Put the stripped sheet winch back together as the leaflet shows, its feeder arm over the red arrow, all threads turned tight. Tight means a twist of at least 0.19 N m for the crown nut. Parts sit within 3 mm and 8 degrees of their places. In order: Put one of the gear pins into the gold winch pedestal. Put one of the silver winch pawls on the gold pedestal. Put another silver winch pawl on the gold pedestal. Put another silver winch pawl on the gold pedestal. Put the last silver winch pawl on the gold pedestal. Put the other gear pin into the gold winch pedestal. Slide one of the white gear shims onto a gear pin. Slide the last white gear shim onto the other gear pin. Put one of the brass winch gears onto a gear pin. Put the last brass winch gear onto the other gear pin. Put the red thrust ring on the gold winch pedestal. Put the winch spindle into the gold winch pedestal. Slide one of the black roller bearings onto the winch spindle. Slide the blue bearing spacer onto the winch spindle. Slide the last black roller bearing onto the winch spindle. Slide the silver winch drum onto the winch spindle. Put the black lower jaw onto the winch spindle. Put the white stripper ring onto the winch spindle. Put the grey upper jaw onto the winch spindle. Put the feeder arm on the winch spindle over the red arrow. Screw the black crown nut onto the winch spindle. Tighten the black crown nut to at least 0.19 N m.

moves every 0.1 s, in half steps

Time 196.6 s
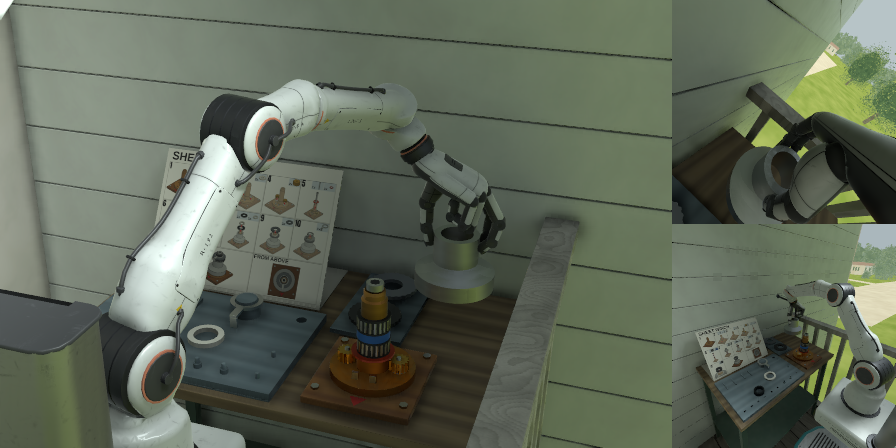C525 R559682632501600502598499479079t521515677i534615678m508616678r486560580l469560572e469601548

R446422450498520501500
R448424449496520502500
R445424448496518502500
R442428447499518503500
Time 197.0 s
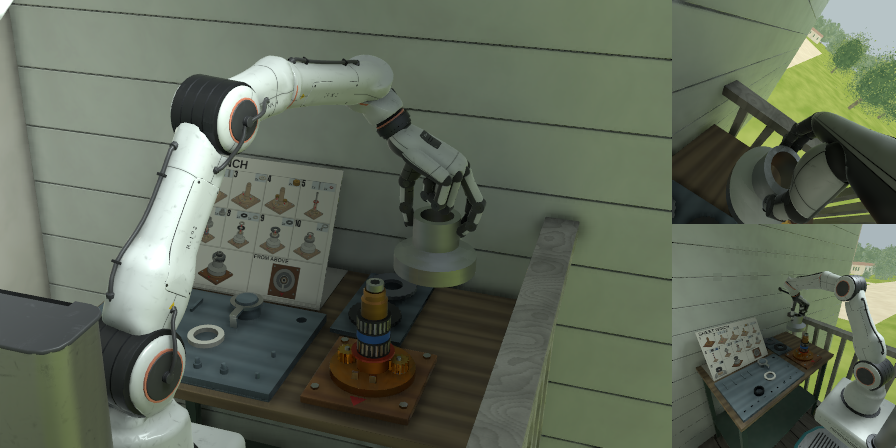C525 R548667621502600502594499466079t521515677i534615678m508616678r486560580l469560572e460592540

R443430445499518503500
R443434443498518501500
R439444440498520501500
R435456436496520502500
